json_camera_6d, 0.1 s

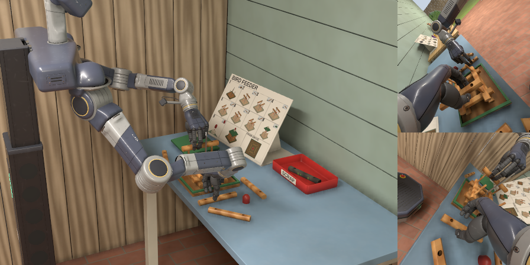R 46 219 1954, -5 87 49, -43 -46 78, 37, tips 15 21 125, 23 72 125, 6 73 126, -10 40 66, -21 39 60. L -16 50 2098, 5 94 33, -40 -28 87, 17, tips 16 -29 124, 24 -61 125, 7 -60 126, -10 -43 56, -22 -42 51. Base. Camera 1021, 1 -92 -40
{"right": {"position": [0.046, 0.219, 1.954], "rotation": [-0.903, 0.169, -0.394, -0.426, -0.458, 0.780], "gripper": 0.037, "thumb": [0.015, 0.021, 0.125], "index": [0.023, 0.072, 0.125], "middle": [0.006, 0.073, 0.126], "ring": [-0.010, 0.040, 0.066], "little": [-0.021, 0.039, 0.060]}, "left": {"position": [-0.016, 0.050, 2.098], "rotation": [-0.913, 0.182, -0.365, -0.404, -0.284, 0.870], "gripper": 0.017, "thumb": [0.016, -0.029, 0.124], "index": [0.024, -0.061, 0.125], "middle": [0.007, -0.060, 0.126], "ring": [-0.010, -0.043, 0.056], "little": [-0.022, -0.042, 0.051]}, "base": [0.000, 0.000, 0.000]}

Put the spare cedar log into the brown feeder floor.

{"right": {"position": [0.047, 0.219, 1.954], "rotation": [-0.903, 0.169, -0.394, -0.426, -0.458, 0.780], "gripper": 0.037, "thumb": [0.015, 0.021, 0.125], "index": [0.023, 0.072, 0.125], "middle": [0.006, 0.073, 0.125], "ring": [-0.010, 0.040, 0.066], "little": [-0.021, 0.039, 0.060]}, "left": {"position": [-0.015, 0.059, 2.101], "rotation": [-0.913, 0.182, -0.365, -0.404, -0.284, 0.869], "gripper": 0.002, "thumb": [0.018, -0.049, 0.117], "index": [0.022, -0.050, 0.121], "middle": [0.006, -0.051, 0.122], "ring": [-0.010, -0.043, 0.056], "little": [-0.021, -0.041, 0.051]}, "base": [0.000, 0.000, 0.000]}
